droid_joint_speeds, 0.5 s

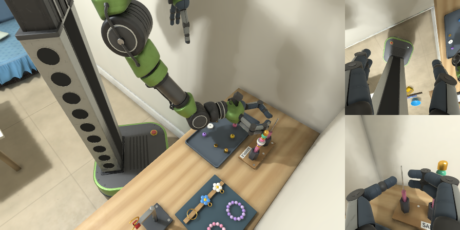R joints 16 5 32 153 -58 -76, 549 -357 132, 83 -55 5, -56 -83 0, 21, tips 0 -19 129, 12 19 130, -12 18 131. L joints -29 -19 125 30 -78 130, 319 23 255, 2 -2 -100, 18 -98 2, 126, tips 0 75 145, 12 -74 147, -12 -74 147. Torso joints 842. Base. Camera 202 -733 669, 6 64 -77, 99 -13 -3

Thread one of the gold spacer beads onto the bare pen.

[0.56, -0.28, 0.62, -1.28, -0.37, 1.51, 0.83, 0.000, 0.000, 0.000, 0.000, 0.000, 0.000, 0.000, 0.000, 0.000, 0.00, 0.01, -0.01, 0.00, 0.00, 0.00, 0.00, 0.000, 0.000, 0.000, 0.000, 0.000, 0.000, 0.000, 0.000, 0.000, 0.000, 0.000, 0.000, 0.000]
